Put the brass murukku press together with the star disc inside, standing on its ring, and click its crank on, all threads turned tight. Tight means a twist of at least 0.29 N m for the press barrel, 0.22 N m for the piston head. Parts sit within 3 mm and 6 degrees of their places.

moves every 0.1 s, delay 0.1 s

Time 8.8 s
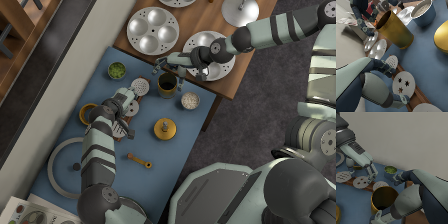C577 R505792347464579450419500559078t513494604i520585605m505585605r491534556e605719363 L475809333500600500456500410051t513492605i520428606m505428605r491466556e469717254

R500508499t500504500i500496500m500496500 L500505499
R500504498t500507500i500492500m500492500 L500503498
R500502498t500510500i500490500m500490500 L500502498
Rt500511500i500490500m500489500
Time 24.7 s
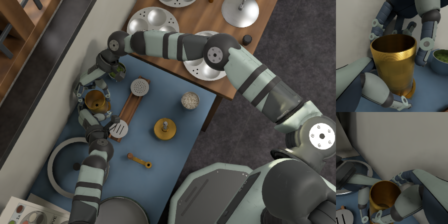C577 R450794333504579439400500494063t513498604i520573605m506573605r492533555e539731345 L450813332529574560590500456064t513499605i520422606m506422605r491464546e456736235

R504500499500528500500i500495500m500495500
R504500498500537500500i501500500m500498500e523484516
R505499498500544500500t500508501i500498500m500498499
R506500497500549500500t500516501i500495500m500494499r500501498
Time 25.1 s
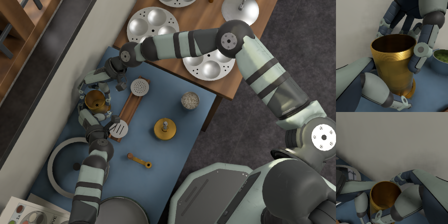C577 R450794333481579442405500532059t513497604i520568605m506569606r492533555e547723351 L450813332529574560590500456064t513499605i520422606m506422605r491464546e456736235

R505500497501549500500t500518500i499493499m499492498r500500498
R503499496501541501500t501510501i499498501m499497500
R502499497501529501500t501500501i500508501m500507500r500500501
R500499499501506500500t501493500i500514500m500513500r500500502
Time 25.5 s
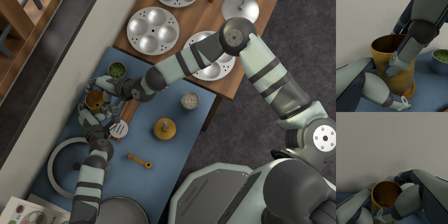C577 R451794333448579467447500585054t512503605i520569606m505570605r492534553e545719349 L451813332529574560590500456064t513499605i520422606m507422605r491464546e456736235

R499500501500483499500t501492499i500513499m500513499e510502509
R498500503500465499500
R497499503500453500500m500503500r500500501
R496498503500450501500t500499500 Lt501462494i497521499m500521498
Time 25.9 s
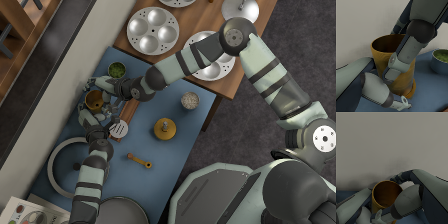C577 R451794333455579459434501575075t513496605i520583606m505583605r492534555e548720351 L450813332529574560590500456064t513499605i519422606m507422605r491464546e456736235

R496498502499452501500
R497499500499457500500t500505500i500497500m500496500
R498499499500465500500i500495500m500495500
R500498499500478501500t500505500m500495500
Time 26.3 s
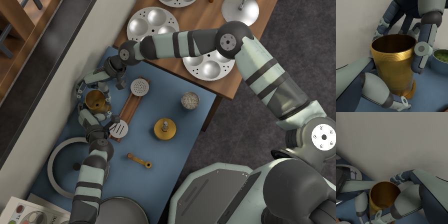C577 R450794333491579439401500515074t513496605i520583605m505583605r492534555e544726349 L450813332529574560590500456064t513499605i519422606m507422605r491464546e456736235

Ri500496500m500495500
R502499499500505500500t500499500i500496500m500495500
R503500499500516500500t500499500i500495500m500495500
R503500499500527500500i500496500m500495500
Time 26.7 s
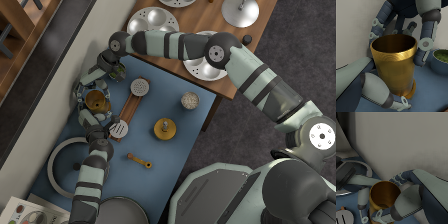C577 R450794333501579439400500498065t513499604i520577605m505576605r492534555e540730346 L450813332529574560590500456064t513499605i519422606m507422605r491464546e456736235

R504499499500537500500i500496500m500495500e523483516
R505499498500544500500i500495500m500495500
R505500497501548500500i500495500m500495500
R504500497501549500500t500503500i500506500m500508500
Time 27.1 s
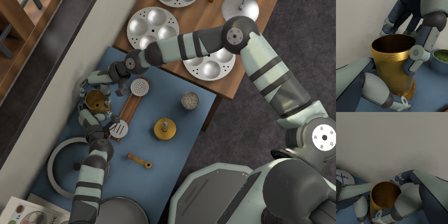C577 R451794333470579446412500548060t513498604i520571605m505570605r492534555e549722353 L450813332529574560590500456064t513499605i519422606m507422605r491464546e456736235

R503499496501541500500t500499500i500511500m500514500
R502499496501529501500t500496500i500513500m500516499
R500500499501506500500m500508499
R499501501500483499500m500502500
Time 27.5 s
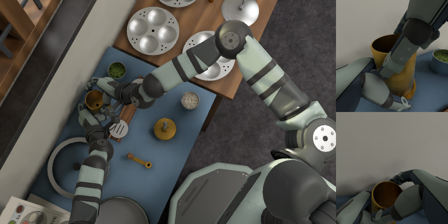C577 R451794333445579472454500589071t513498604i520580606m505582605r491534555e543719347 L450813332529574560590500456064t513499605i518422606m507422605r491464546e456736235

R498500504499465499500m500499500e519505516
R497499503499453500500
R497499503500450501500
R496498502500452501500
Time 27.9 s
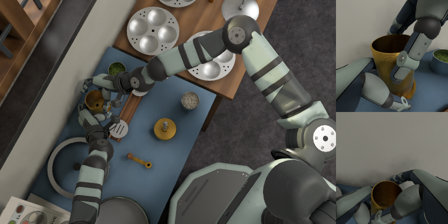C577 R451794333463579451421501561076t513495604i520584606m505584605r491533555e549721352 L450813332529574560590500456064t512499605i518422606m507422605r491464546e456736235

R497499501500458501500t500504500i500497500m500496500
R498499500500465501500t500505500i500496500m500495500
R500499499500477500500t500505500i500496500m500495500 Li499520499m498521497
R501498498500491500500t500505500i500496500m500495500
